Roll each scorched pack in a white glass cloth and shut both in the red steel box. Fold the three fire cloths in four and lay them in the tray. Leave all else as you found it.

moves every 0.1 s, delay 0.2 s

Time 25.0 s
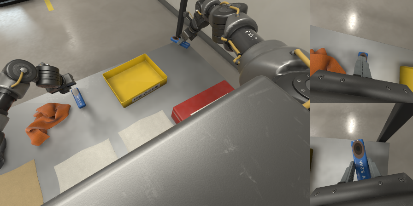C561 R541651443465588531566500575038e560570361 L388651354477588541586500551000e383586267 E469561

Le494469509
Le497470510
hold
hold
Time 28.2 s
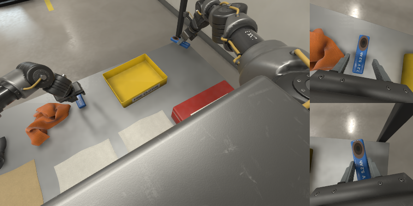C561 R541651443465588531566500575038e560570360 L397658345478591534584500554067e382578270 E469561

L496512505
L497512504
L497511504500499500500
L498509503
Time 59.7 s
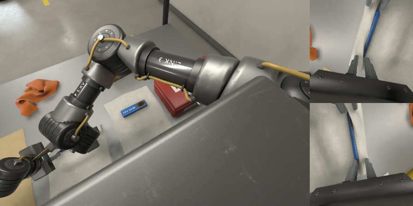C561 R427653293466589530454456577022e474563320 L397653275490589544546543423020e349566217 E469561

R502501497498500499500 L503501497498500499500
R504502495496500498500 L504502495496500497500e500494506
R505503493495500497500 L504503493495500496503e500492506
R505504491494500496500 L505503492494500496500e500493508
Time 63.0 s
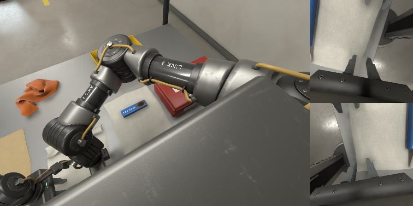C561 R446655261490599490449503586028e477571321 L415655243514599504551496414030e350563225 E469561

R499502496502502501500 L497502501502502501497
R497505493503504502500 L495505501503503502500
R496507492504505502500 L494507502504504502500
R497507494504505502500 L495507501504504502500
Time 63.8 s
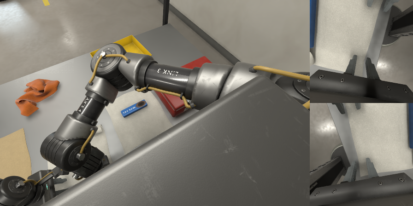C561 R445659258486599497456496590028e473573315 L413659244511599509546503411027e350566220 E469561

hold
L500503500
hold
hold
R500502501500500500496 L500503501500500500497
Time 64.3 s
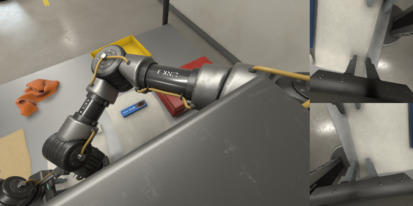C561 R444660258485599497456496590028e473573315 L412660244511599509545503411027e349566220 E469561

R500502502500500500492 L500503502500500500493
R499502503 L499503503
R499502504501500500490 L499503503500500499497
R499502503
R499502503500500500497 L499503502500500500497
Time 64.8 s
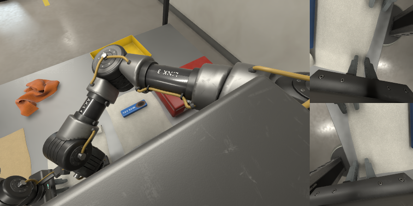C561 R444660259485599497457496590017e473573315 L412660244510599509545504411017e349566221 E469561

R498502503 L499503502
R498502503500500500493 L499503502499500500493
R498502504500500500493 L498503504499500499493
R498502505500500499495 L498503504
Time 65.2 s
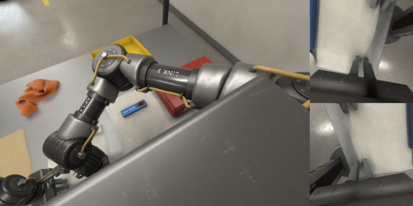C561 R444660260485599497457496590008e473573316 L412660245510599510545504411007e349566221 E469561

L498503503
L499503502500500500495
L499503501
hold
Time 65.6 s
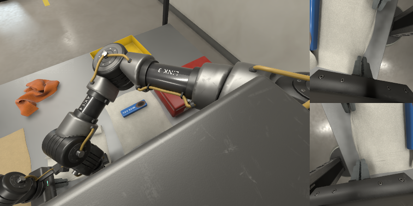C561 R443660261486599497457496590002e474573316 L411660246511599509545503411003e349566221 E469561

hold
hold
R500500502 L499501501
R500497502 L499498501
R499492502 L499492502
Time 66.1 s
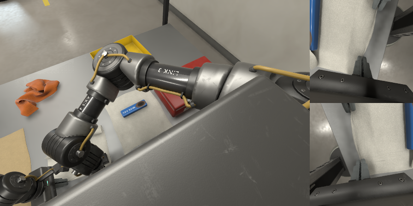C561 R443660261486599497457496590002e474573316 L411660246511599509545503411002e349566221 E469561

R499486503 L499486502
R499482504 L499482504
R498480505e497477505 L498480505
R497479507e496469505 L497479507
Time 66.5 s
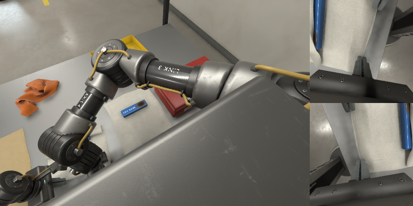C561 R443656262486599497457496590002e474571317 L411656247511599509545503411002e349563221 E469561

R496478509e498469507 L495477509
R495477512 L494476512
R493475515 L493475515
R492475518 L492476517
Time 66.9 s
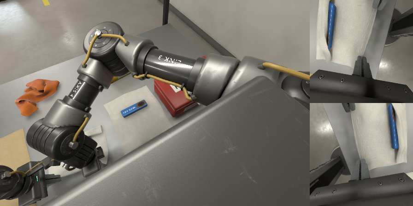C561 R441646265486599497457496590002e473559320 L409646251511599509545503411002e349554224 E469561

R491477519499500500500e507475513 L491478519
R490479520e507470513 L490479520499500499500
R490481521498500499500e508473512 L490481521498500499500e501478503
R490484522498500499500 L489484522498500499500e503481506
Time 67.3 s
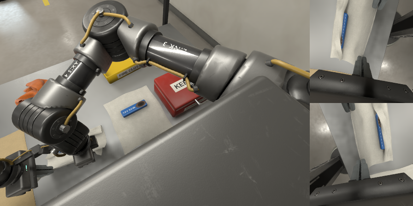C561 R438637272486599496457497590002e476549324 L406637258512599508545502411002e349545224 E469561

R489487523498500499500 L489487523498500500500
R488490525498500499500 L488489525498500499500
R488492526497500499500 L488492525498500499500
R488495526497500499500 L487495526498500499500
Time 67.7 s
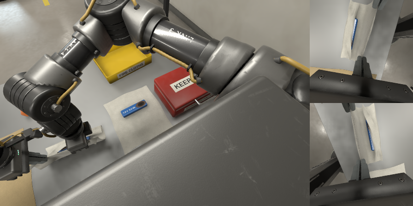C561 R433631281487599494456500590002e479543329 L401632267513599506545499411002e350539227 E469561

R488497526498500499500 L487498526497500499500
R488501527498500498500 L487501527497500499500
R488504527497500498500 L487504526497500499500
R488508526497500498500 L488507525497500499500
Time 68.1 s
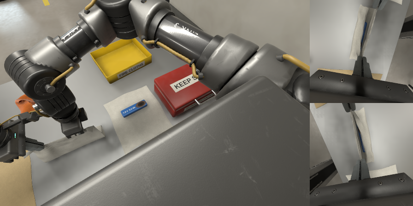C561 R428630292489599490456504590002e483543333 L396630277515599502545495411002e351538232 E469561

R488510525497500499500 L488509524497500499500e507503520
R489513523497500499500 L489513523497500499500e508505521
R490516522497500499500 L489517522497500498500e509509521
R491520519497501498500 L491521519497500498500e508511520
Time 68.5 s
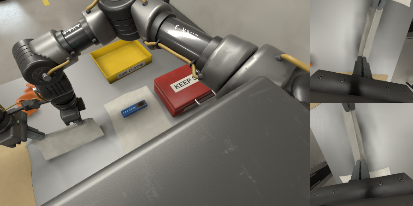C561 R424633300491599486456509590002e483545334 L392633286516599498545491411002e353539237 E469561

R492521517497501498500 L491521516497499499500e508511519
R493521513497500499500 L493521513497500499500e508513518
R495520510 L495520510
R496518508499500499500 L496518508498500500500
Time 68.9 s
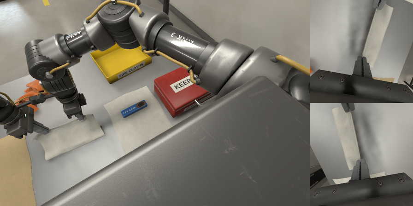C561 R421642308493598481457515589002e482552332 L388643294519598493545485412002e358544247 E469561

R497518508499500499500 L497517507
R498517505498500499500 L497517505499500500500
R499516504 L498517504499500499500
R499516502 L499516502
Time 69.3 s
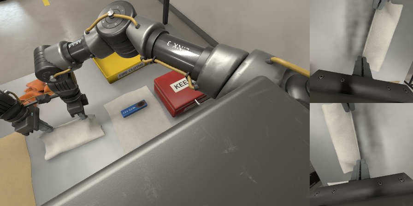C561 R419649311494598479457517589002e480557329 L387649297519598491544483412002e360549252 E469561

R500516502 L499515502
R500515501 L499514501
R500513501 L500513501
R500509501 L500510500
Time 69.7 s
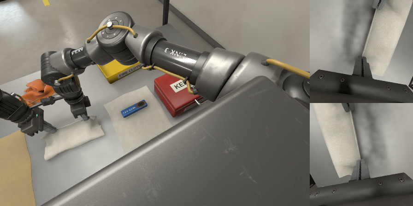C561 R419655312494597478457517589002e479561327 L386656297520597490544482412002e361554254 E469561

R500506500 L500506500
R500503500
hold
L500500500
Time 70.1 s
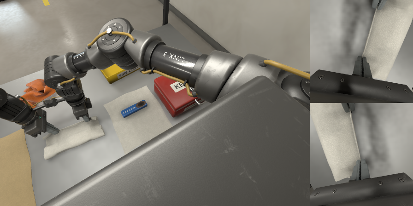C561 R419658312495597478457517589002e478563326 L386658297520597491544482412002e362556254 E469561

hold
hold
R501499500500500500517 L500500500500500500517
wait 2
R500500500
hold
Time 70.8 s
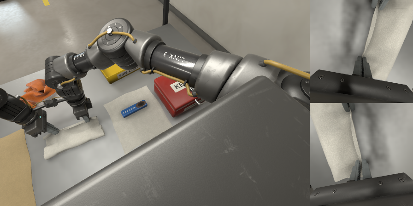C561 R419658312494597478457517589019e479563326 L386659297520597491544482412010e362556254 E469561

hold
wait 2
R500496500 L500496501
R499491501 L500491502
R499484503 L499484503
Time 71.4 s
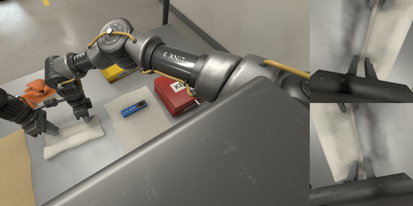C561 R419658312494597478457517589019e479563326 L386659297520597491544482412019e362556254 E469561

R500480504 L499479504
R501479505 L500479505
R502482506500500500503 L503482506500500500503
R507488511502499500500 L508488508502499501500e501490503
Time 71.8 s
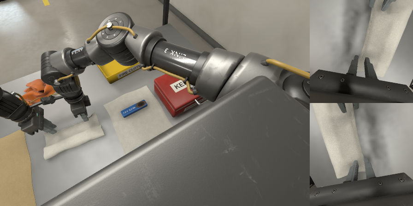C561 R418652313494597478457517589019e479558328 L386652299520598491544482412019e362551254 E469561

R514492516504498500500 L515492512504498501500
R524495522506497501500 L525494518505498501500
R533495528506497501500 L535495523506498501500
R541496533506497501500 L543497528506498501500
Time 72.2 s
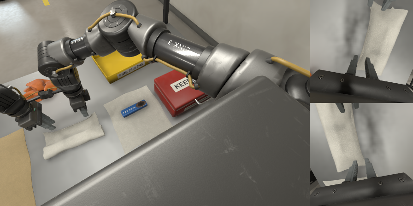C561 R422647318495598482456514589022e484554334 L390647303519598494546486412022e363548256 E469561

R546497536505497500503e537487533 L547497531505497501504
R547498536505497500500 L548497532505498501500
R546498535506497500500 L548497531506498501500e525502528
R543499530505498500500 L544499527506498501500e524503525
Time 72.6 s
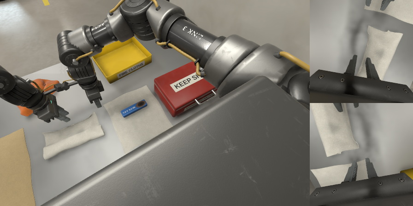C561 R438645331494599490452506587025e499550347 L406646314518598502549493413026e370550265 E469561

R538499526504498500500 L540499524505498500500e523504523
R533502521 L535502521e524506522
R530505519501499500503 L532504520
R529507517 L530507519
